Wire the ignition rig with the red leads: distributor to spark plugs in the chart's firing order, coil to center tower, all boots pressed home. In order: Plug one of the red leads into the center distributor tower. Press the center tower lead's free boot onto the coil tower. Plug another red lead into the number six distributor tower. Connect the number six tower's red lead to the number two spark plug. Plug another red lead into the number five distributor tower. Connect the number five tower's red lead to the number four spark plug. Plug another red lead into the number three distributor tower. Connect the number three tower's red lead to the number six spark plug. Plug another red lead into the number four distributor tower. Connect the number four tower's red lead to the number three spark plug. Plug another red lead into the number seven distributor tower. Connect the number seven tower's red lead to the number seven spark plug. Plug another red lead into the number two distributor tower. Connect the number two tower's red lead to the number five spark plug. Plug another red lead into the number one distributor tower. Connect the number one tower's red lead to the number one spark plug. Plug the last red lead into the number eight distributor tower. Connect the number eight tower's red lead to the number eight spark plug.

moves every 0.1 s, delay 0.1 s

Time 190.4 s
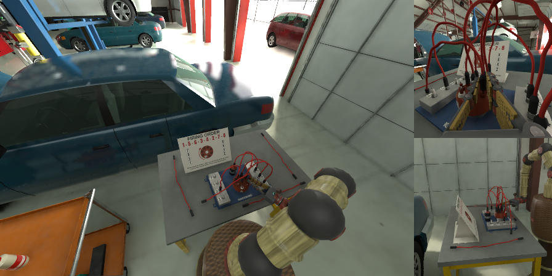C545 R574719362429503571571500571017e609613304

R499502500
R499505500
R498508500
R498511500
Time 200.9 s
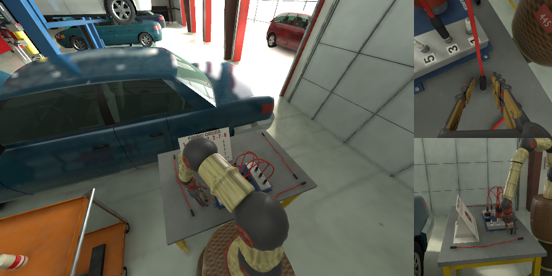C545 R495743338539591486487490401042e493583313

hold
R501498500500500500463
hold
hold
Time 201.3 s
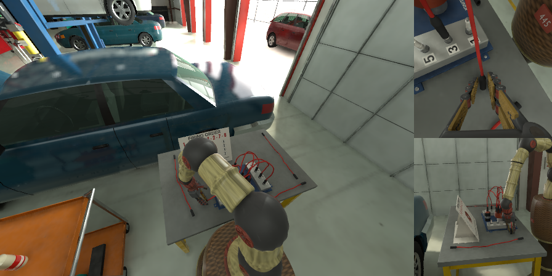C545 R495742338539591486487490401021e493583313

hold
hold
hold
R501497499
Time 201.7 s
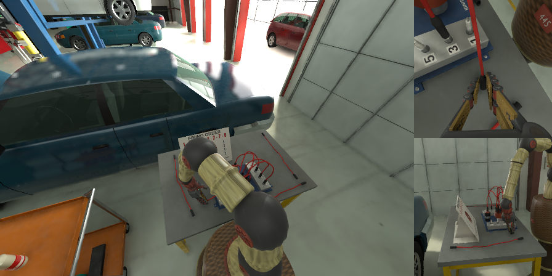C545 R495743338539591486487490401017e493584313

R501489499
R501480499
R502474499
R502475498
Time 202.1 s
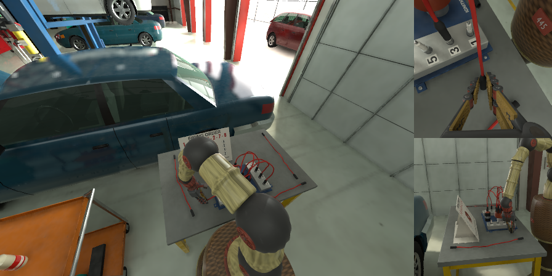C545 R495739338539591486488490401017e495581311

R502483499
R501493500
hold
hold
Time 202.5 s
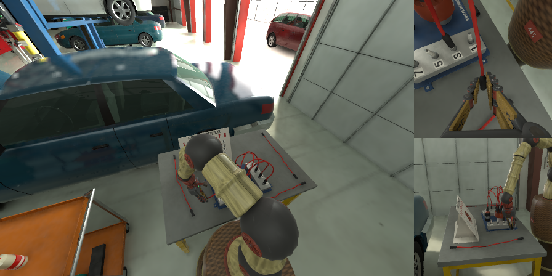C545 R495732338539591486487490401017e496576310

hold
Re496499505
R501495502500499499500
R499490507501498496500
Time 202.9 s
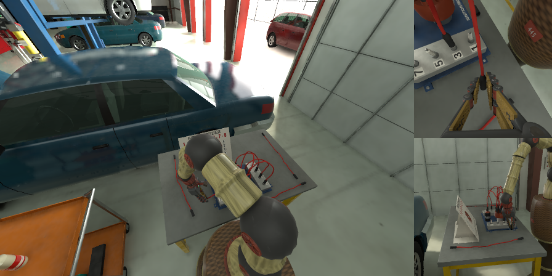C545 R495733337539591486487490401017e496576310

R497483514501497492500
R495475521501497489500
R494468529501496485500
R495464534501495481500
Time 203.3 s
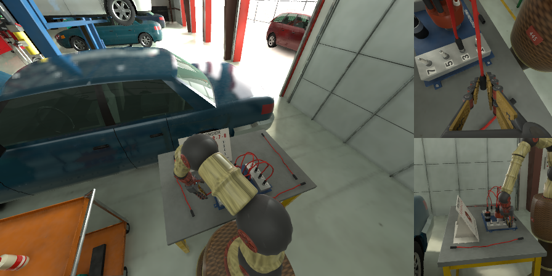C545 R493728343548587488490492401017e493577310

R496464539502494479500
R499467541502495479500
R505473542503495479500
R511479542503495479500
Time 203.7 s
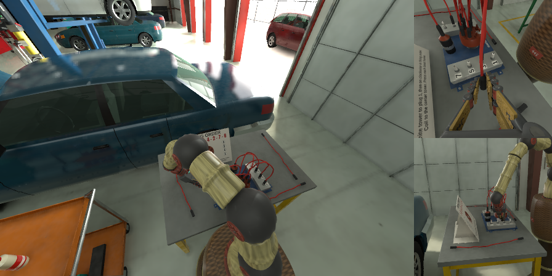C545 R492715358569572493495495400017e486581314

R519489539503495478500
R525498536503495479500
R532508528503495481500
R534513522502495485500
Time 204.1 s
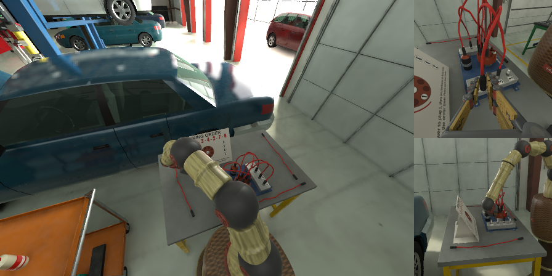C545 R498710373587549498499498400017e480594323

R533516513501496489500
R527514508501497492500
R518511502
R510506500
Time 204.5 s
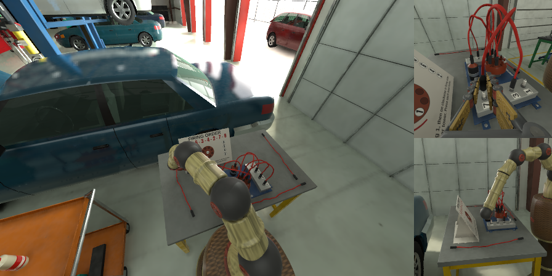C545 R510716380594534503503500400017e481606329

hold
hold
R502499500
hold
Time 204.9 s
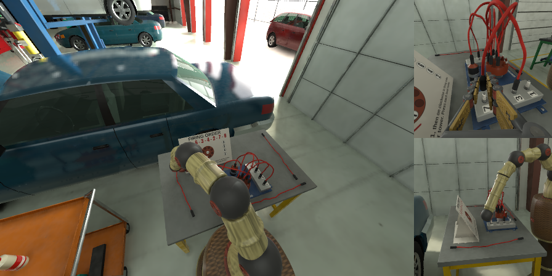C545 R512718380594533504504500400017e481607330

hold
hold
R504507498500500495500
R506515498499500491500
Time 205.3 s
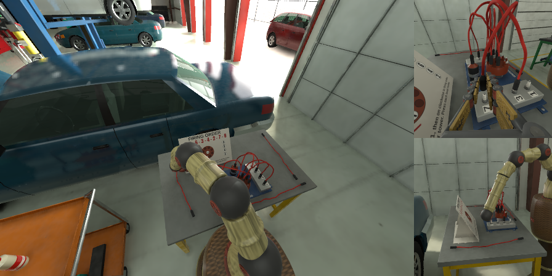C545 R512718380594533504504500400017e481608330

R506517498499500492500
R503512500
R502508499
R502507497500500500500
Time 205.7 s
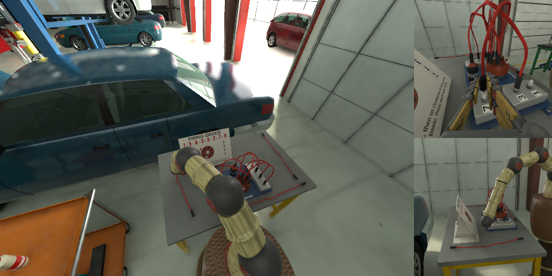C545 R513724380597524503504499400017e480618332

R502507498
R501506499
R501503500
hold
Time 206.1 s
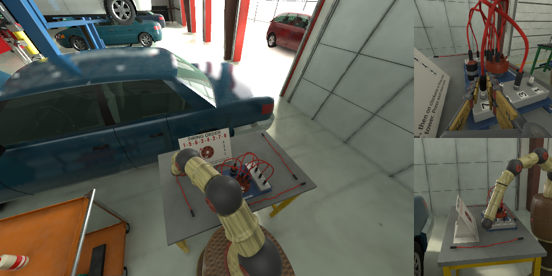C545 R513727380597524503504499400017e479621333

hold
hold
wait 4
R502501499
R502504499
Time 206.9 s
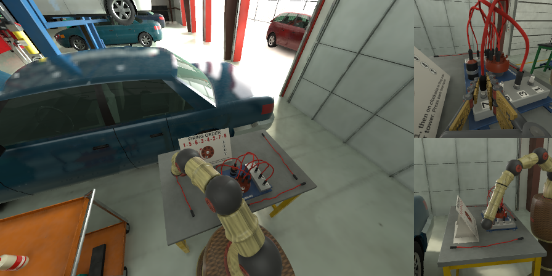C545 R513728380597524503504499400017e479621333

R502507499
R502508499
R502509499
R503510499
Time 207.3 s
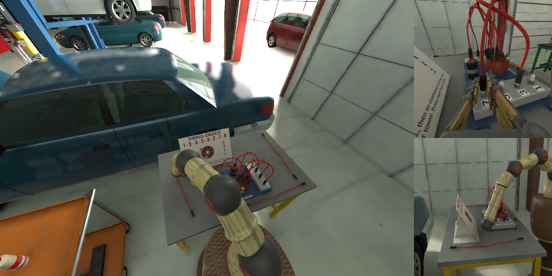C545 R513729380597523503504499400017e478623334

hold
hold
R502501498
R502498498
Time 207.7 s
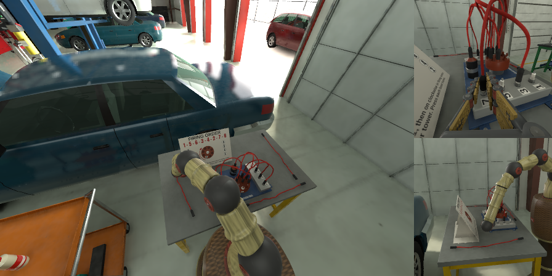C545 R513731381597523503504499400017e478625334

R502497497
hold
hold
R502498498
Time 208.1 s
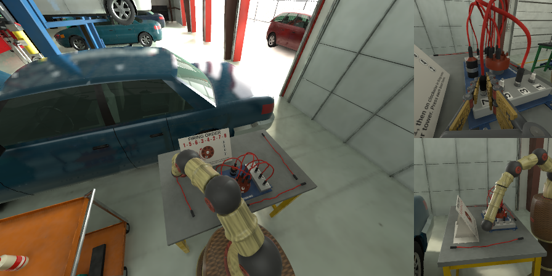C545 R513730379597524504504499400017e479623333

R502499498500500500510
R502499498500500500509
hold
hold
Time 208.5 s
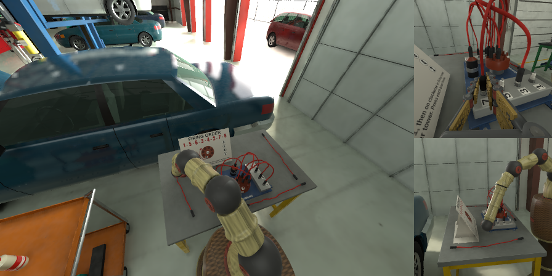C545 R513730380597524504504499400017e478623333

hold
hold
hold
R499498499
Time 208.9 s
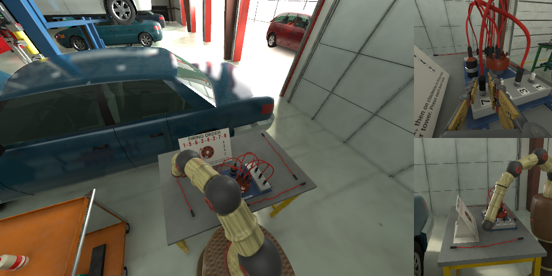C545 R513731379597524504504499400026e478623333

R495496499
R489494498
R483493498500499501500
R474490497499496505500
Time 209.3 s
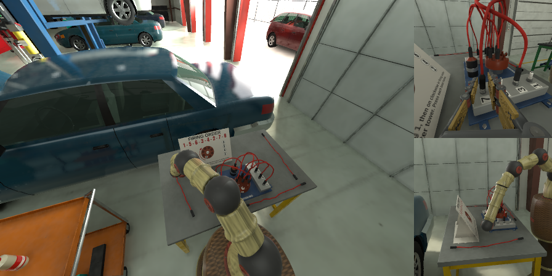C545 R510730379597524504504499400026e477623332

R467485495499493509500
R463478491498488514500
R464474486496484517510
R468466481494480520500
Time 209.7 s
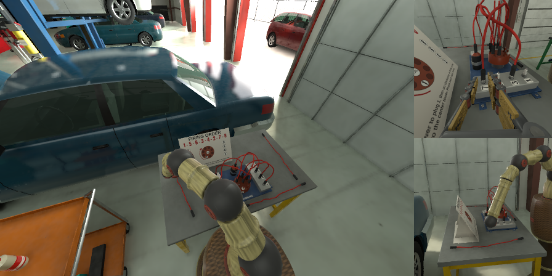C545 R497724377591537515517498402026e473612325

R472461477491478521500
R477457474489477521500
R480456473487477521500
R482457473486478519500
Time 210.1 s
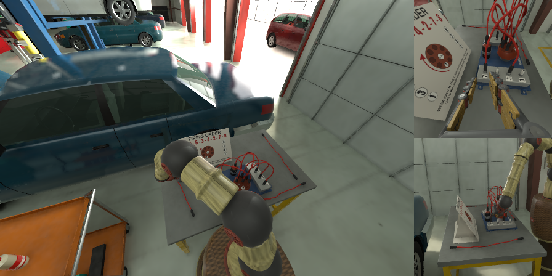C545 R485709369569564535548497412036e480581307

R481459473484478518500
R481465471482478516500
R481471469481477514500
R484482467480477512500
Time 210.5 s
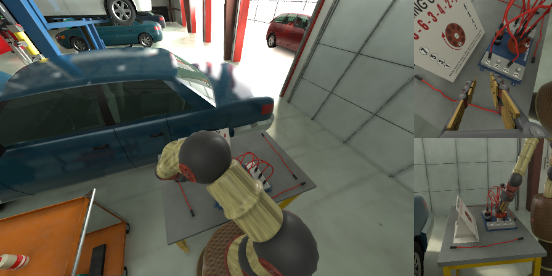C545 R476694358538585536574495433036e497555290

R486492465480477511500
R491505465480476509500
R496514465480475506500
R503524466480474504500
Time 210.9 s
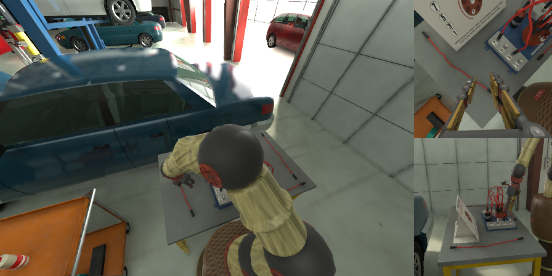C545 R471693344516596522593493464036e508545283

R506530467481474502500
R510535468481473500500
R511536467481473499500
R510537467482473497500
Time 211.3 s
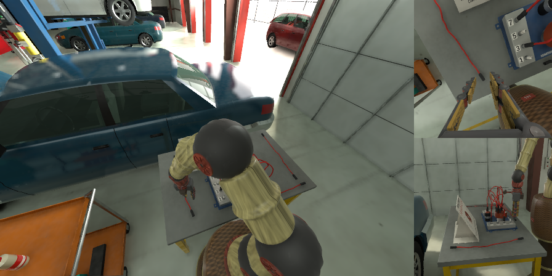C545 R472705330510600501599490502036e506546288

R509536468483474496500
R508532471485477495500
R507525476488481496500
R505516482492486497500
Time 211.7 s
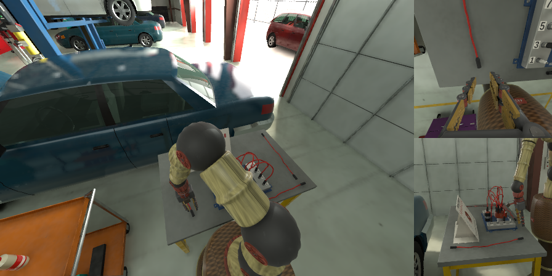C545 R475719318519597483592489538036e495556297

R505510489495491498500
R503504494
hold
hold
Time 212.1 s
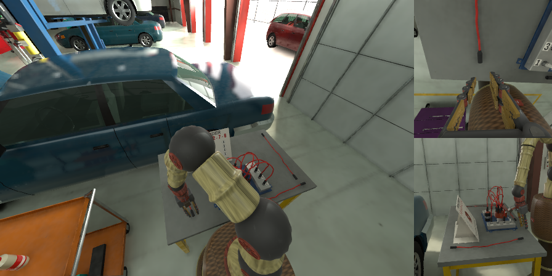C545 R477723314523595479587489548036e490561300

hold
hold
hold
R501499500
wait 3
R499504502
R498511506
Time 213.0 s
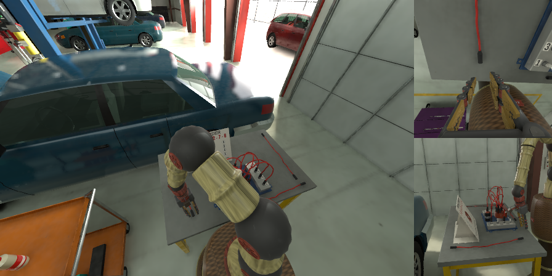C545 R476723314523595479587489548036e490561300

R495523512500501500500
R492532517499502501500
R493535515
R495532512500501502500
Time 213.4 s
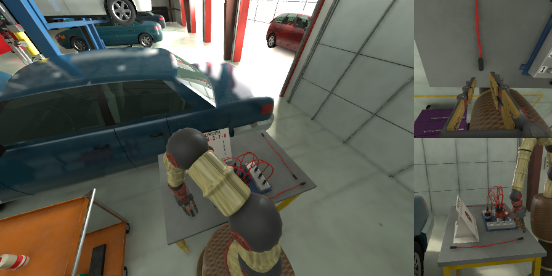C545 R474732319523595478588490547036e485569307

R498526505
R500520501
R501514499
R501508500
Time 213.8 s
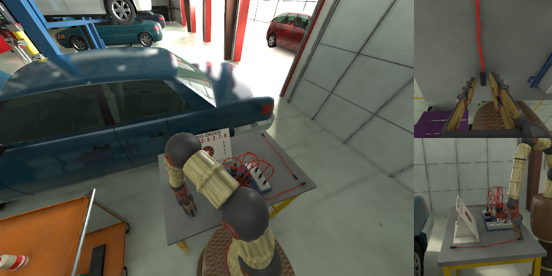C545 R473744321522595477588491546036e481578312

R501503500
R501500500
hold
hold
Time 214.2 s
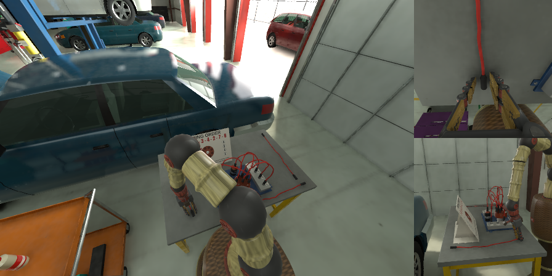C545 R473747322521595478588491546036e480581314

hold
R501499499500500500464
hold
hold
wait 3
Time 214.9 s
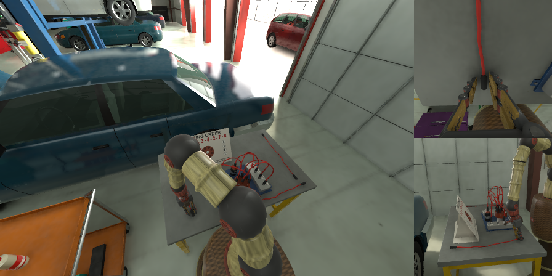C545 R473747322521595478588491546028e480581314

hold
hold
hold
hold
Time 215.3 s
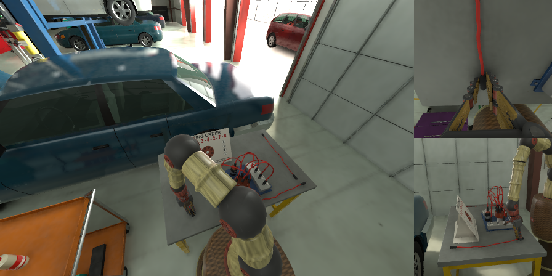C545 R473747322521595478588491546017e480581314

R501496499
R501486499
R501475500
R502468500
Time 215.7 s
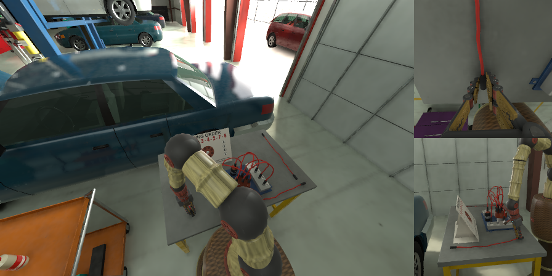C545 R473744321521595478588491546017e481579313

R502469499
R502480499
hold
hold
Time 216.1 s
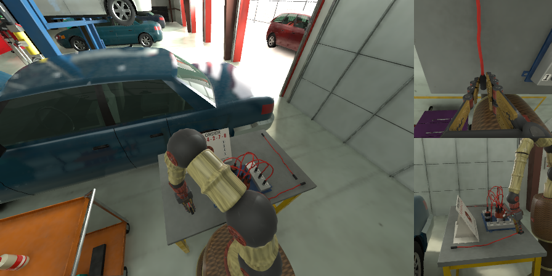C545 R472734322521595478588491546017e485570309

R500499500
R501498499
hold
hold
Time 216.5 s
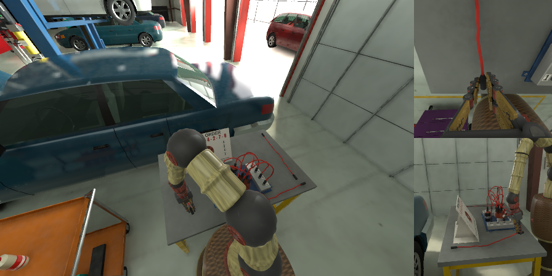C545 R473734322521595478588491546017e485571309

R502498499
R502498499
hold
hold
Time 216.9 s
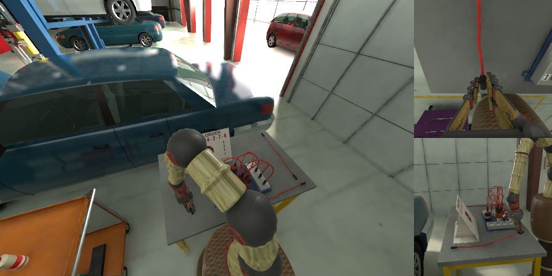C545 R473734322521595478588491546017e485570309

R501495498501501500500
R501490496502503501500
R500481493504505502500
R500473490505507503500
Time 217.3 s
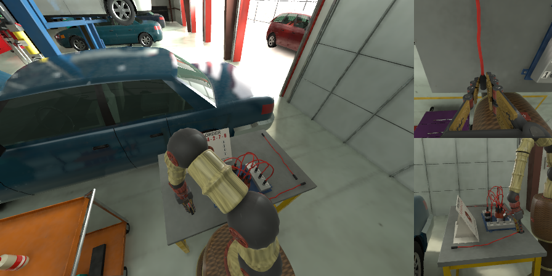C545 R473732321520596479589491544017e486569307

R500463486507509504500
R499456483509512505500
R498449481511514505500
R498445479512515504500
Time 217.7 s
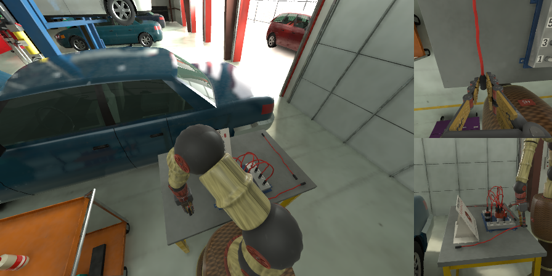C545 R472717315512599488595492530017e495556295

R497443479512515503500
R497443479512516502500
R496444480512516502500
R497445480513516501500
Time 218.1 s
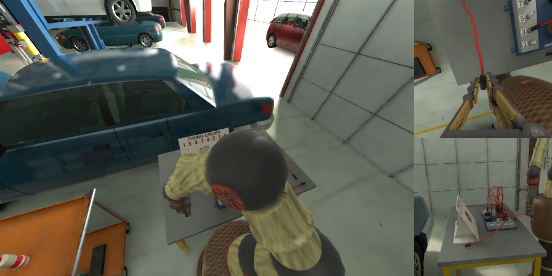C545 R470695308507600505600493507017e512540274

R501451483513516500500
R505458487514517499500
R512472493515517498500
R518484500517517497500
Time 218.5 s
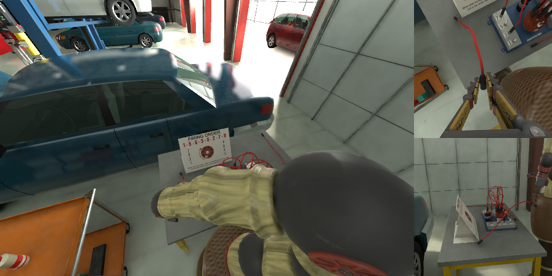C545 R470676302509597523598495483017e530534260

R526499508518516495500
R532510514519516494500
R537519518520517493500
R539523520521517492500
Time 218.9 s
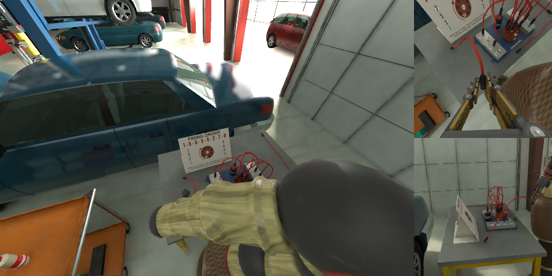C545 R480677305523588542592495460017e531536258

R540525522520517490500
R541526522520517489500
R541526523519517488500
R541526523518516487500
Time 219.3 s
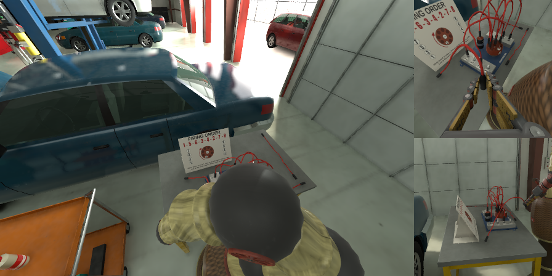C545 R496688314546570555579497439017e512544263

R542525524517516486500
R542524524515515486500
R542522526513512488500
R543519529510508490500
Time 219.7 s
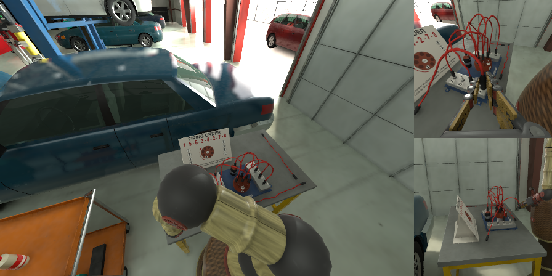C545 R512698324569546555563498422017e490562274

R545515531508504492500
R545511533506501493500
R545509535504498496500
R544507536502496497500
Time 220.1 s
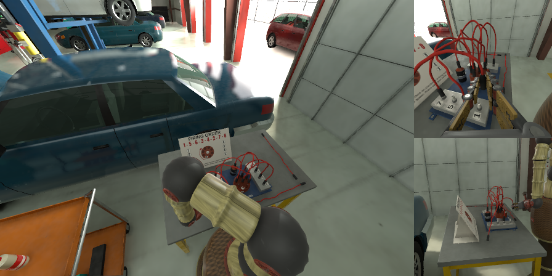C545 R529704336577533555558500419017e485576289

R541507535502495498500
R538507531501495498500
R531507525501496499500
R525506519
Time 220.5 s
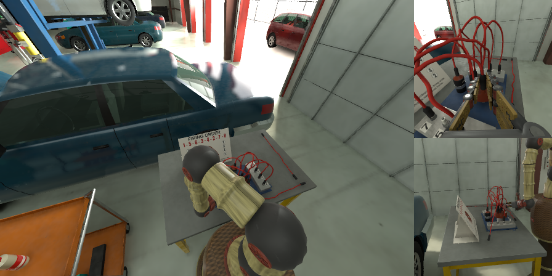C545 R545708350575530560563500422017e494582303

R517505512
R511503507
R505501503
R503500501
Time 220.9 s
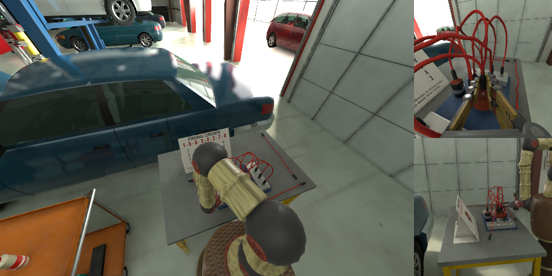C545 R550710355574529561564500423017e500585309

hold
hold
hold
hold
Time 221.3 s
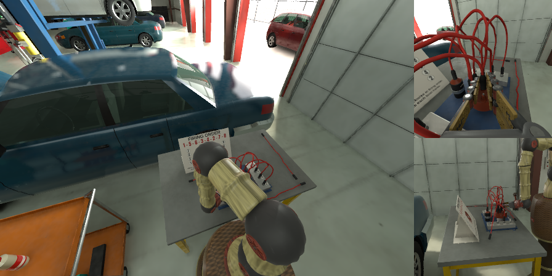C545 R551710355574529561564500423017e501585310

hold
R501499500
hold
hold
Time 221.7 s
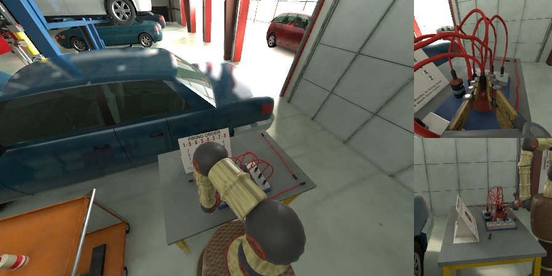C545 R551710355574529561564500423017e501585310

R501499499
hold
hold
R502507500502499499500
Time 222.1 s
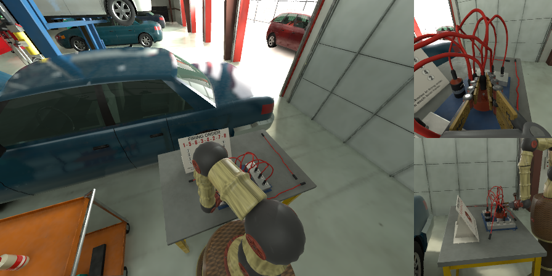C545 R551710355574529561564500423017e501585310

R503514501503500498500
R503515501
R501511500501500500500
R501508499
